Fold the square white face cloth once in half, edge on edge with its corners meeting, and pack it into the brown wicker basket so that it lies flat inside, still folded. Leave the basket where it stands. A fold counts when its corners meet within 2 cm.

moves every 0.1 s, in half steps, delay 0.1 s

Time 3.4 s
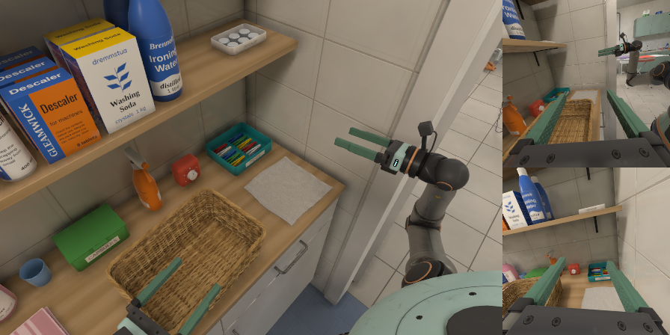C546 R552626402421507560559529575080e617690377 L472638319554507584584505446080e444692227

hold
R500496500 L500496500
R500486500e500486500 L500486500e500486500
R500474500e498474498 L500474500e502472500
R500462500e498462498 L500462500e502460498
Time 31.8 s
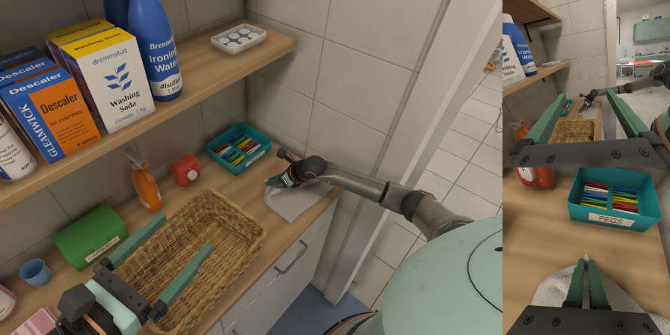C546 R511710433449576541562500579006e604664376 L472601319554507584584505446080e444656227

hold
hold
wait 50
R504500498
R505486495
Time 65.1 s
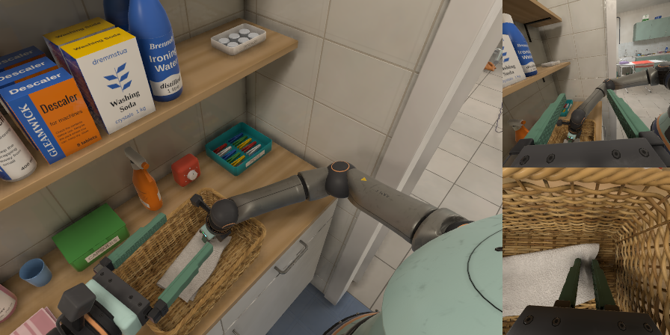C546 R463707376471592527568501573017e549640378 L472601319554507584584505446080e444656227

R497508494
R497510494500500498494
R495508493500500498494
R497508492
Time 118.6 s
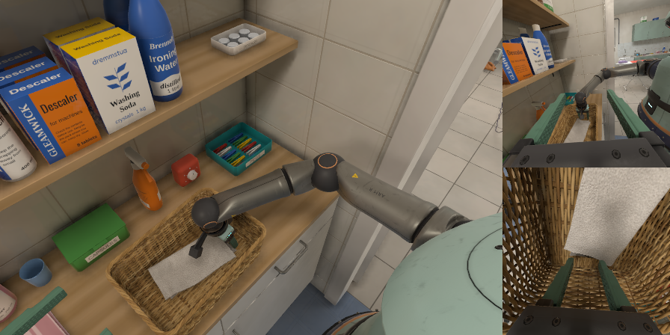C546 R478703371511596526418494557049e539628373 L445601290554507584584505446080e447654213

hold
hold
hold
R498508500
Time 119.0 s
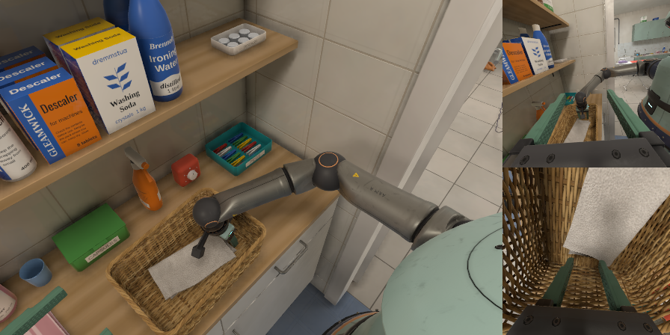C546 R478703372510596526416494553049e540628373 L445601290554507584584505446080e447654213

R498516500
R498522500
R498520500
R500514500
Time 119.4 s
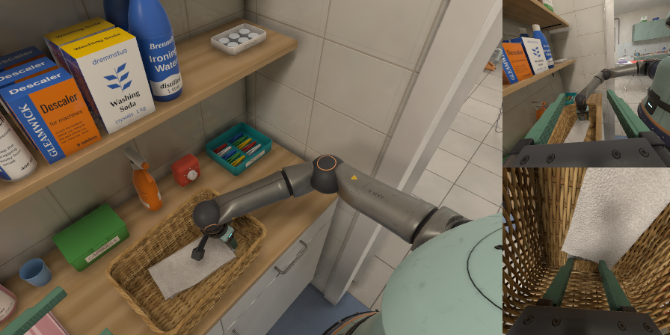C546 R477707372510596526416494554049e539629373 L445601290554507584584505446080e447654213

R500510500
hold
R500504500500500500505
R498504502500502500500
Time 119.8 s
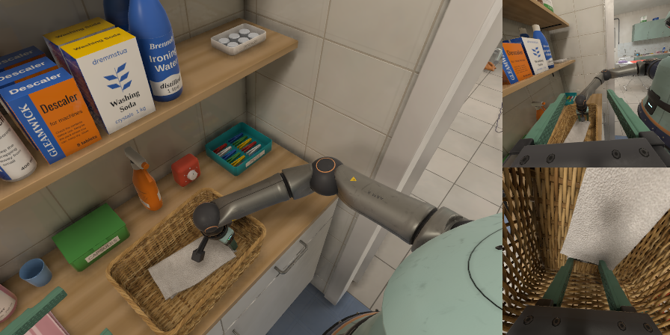C546 R477708372510596526416494554049e539630372 L445601290554507584584505446080e447654213

R498502504500506500507
R498502504500508500500
R498504504500508500506
R497502506500508500500
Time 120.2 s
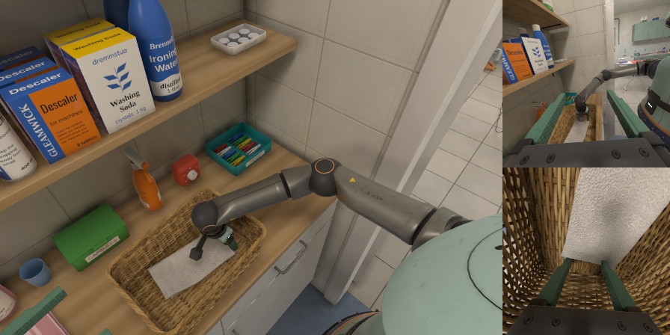C546 R477708373511596526418494557062e538631371 L445601290554507584584505446080e447654213

R498504504498510498505
R499504506500510498500
R498502504500508500500
hold
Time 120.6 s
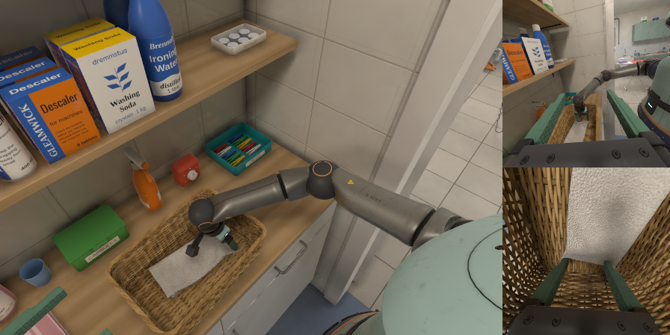C546 R476708374514596525422495562068e537631370 L445601290554507584584505446080e447654213

R498502502
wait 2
R498498500
R498490500
R498480500500502500500
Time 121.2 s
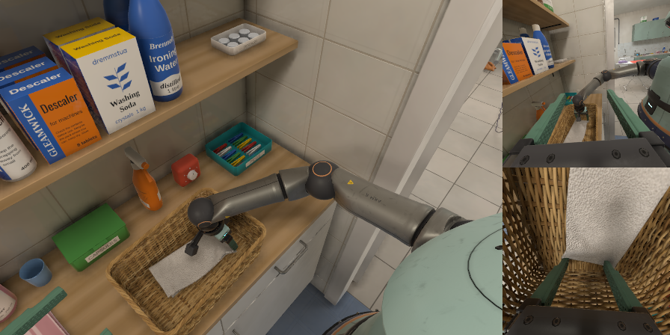C546 R476708374514596524423495563068e536631370 L445601290554507584584505446080e447654213

R500470498498506502500
R497464490495512505500
R494462487491518507503
R490462483489524509500
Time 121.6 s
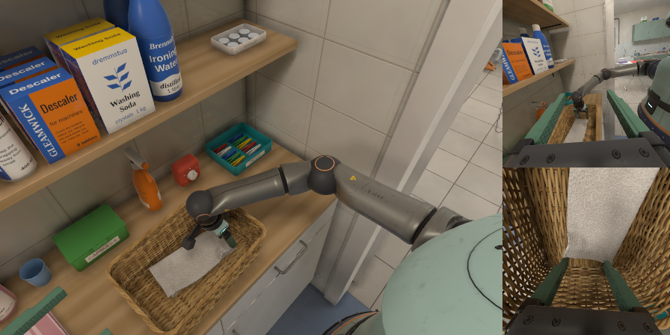C546 R475701373513597521427495568069e537628371 L445601290554507584584505446080e447654213

R490462481489530511500
R489462479487530512500
R489462479487530512504
R489462477487530512500
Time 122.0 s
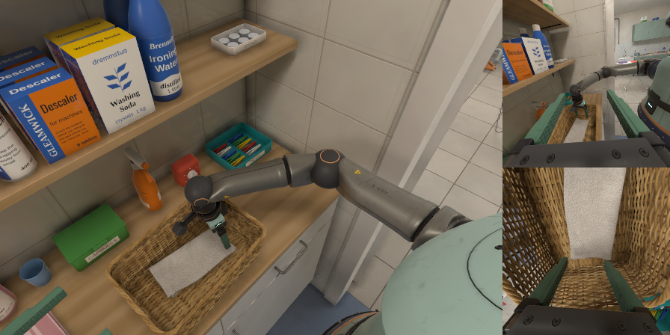C546 R473692369508599510443497582075e539625373 L445601290554507584584505446080e447654213

R489462477490530513500
R491460477490528515500
R493460475492528517500
R493462473494528519500
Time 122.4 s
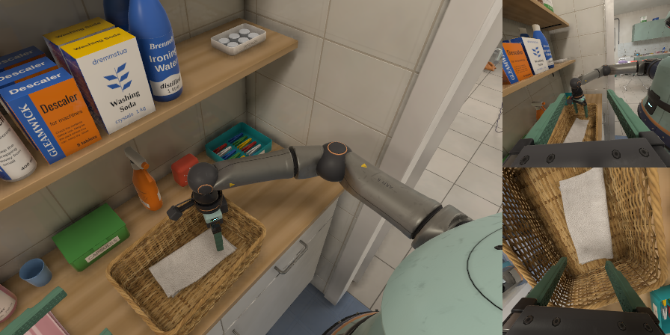C546 R471684364499600501463499593075e542623376 L445601290554507584584505446080e447654213

R493460473494528519503
R495460472494528519500
R495460472494528519500
R495460472494528519500
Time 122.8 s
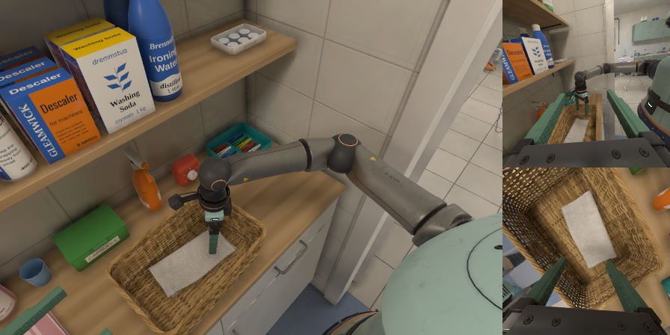C546 R470675358485599498484499599078e547620380 L445601290554507584584505446080e447654213

R495460472494530519500
R499460472496528519500
R505460473498528518500e519478510
R513460470500528520500
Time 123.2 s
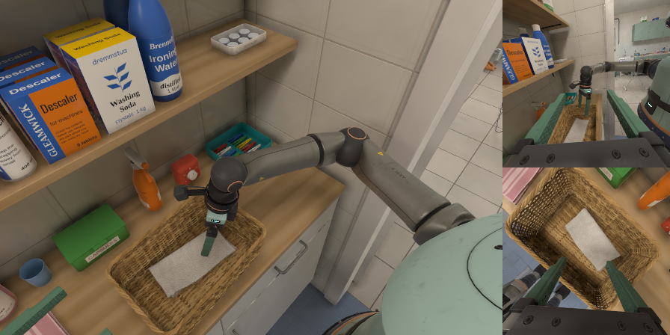C546 R469666352471596500506502600078e551618382 L445601290554507584584505446080e447654213

R519462470502528520500
R520462467502528520500
R520462469502530518500
R521464471504528518500
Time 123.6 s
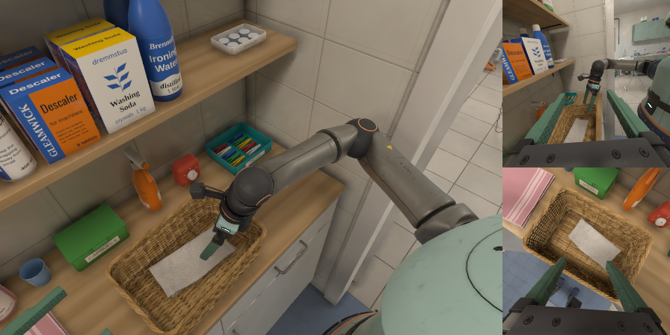C546 R473657345458590509526503596078e555613384 L445601290554507584584505446080e446654213

R519466474504524516500
R514476480501518512500
R509484487501512508500
hold
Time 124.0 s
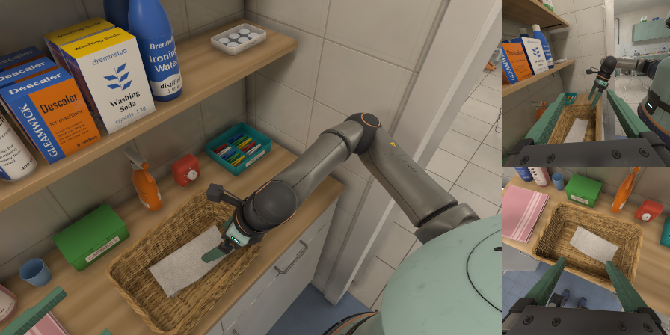C546 R477651340451585518541505591078e554608383 L445601290554507584584505446080e447654213

hold
hold
R500500500500500500500
hold
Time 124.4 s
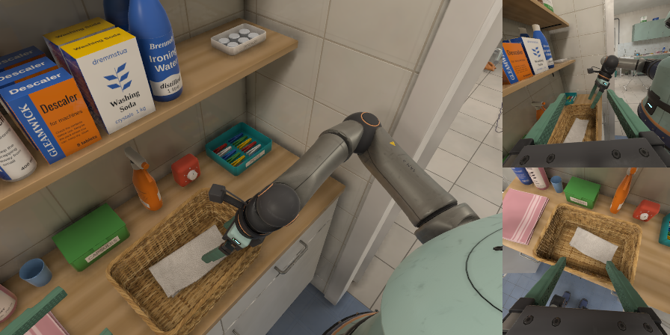C546 R477650340450585519542505590078e554608382 L445601290554507584584505446080e447654213

hold
hold
hold
hold
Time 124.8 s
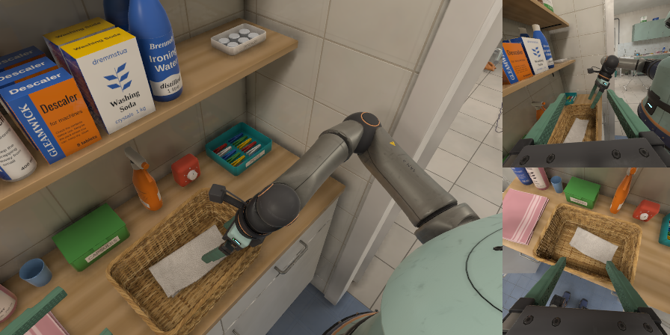C546 R477650340450585519542505590078e554608382 L445601290554507584584505446080e447654213

done
